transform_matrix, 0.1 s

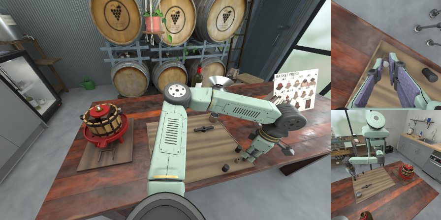R 501 -394 60, 0 0 -100, -67 74 0, 14. Base. Head 0 40. Camera 241 0 554, 77 0 -64, 0 -100 0
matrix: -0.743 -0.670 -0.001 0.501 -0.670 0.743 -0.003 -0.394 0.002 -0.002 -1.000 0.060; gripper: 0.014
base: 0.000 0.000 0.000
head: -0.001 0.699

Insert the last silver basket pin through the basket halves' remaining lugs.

matrix: -0.743 -0.670 -0.001 0.501 -0.670 0.743 -0.003 -0.394 0.002 -0.002 -1.000 0.069; gripper: 0.006
